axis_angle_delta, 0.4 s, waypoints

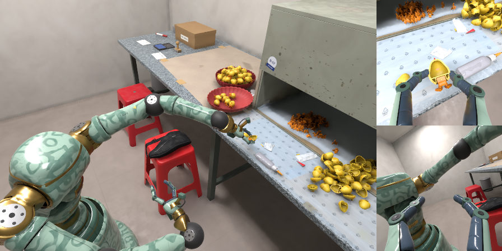R 413 52 829, -75 62 24, 55 77 -32, 40, tips 0 -26 97, 0 25 97. L 684 355 818, 74 30 -60, 30 -95 -9, 24, tips 0 18 96, 0 -17 97. Camera 610 -350 1411, -19 76 -62, 97 24 -1

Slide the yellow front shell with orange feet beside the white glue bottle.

right position: 0.0 0.0 0.0; rotation: 0.22 -0.97 0.09 0.5; gripper: 4.1; thumb: 0.0 -0.1 0.0; index: 0.0 0.0 0.0
left position: 0.5 0.3 -3.8; rotation: 0.03 0.15 0.99 4.9; gripper: 0.9; thumb: 0.0 -0.4 -0.1; index: 0.0 0.6 -0.1
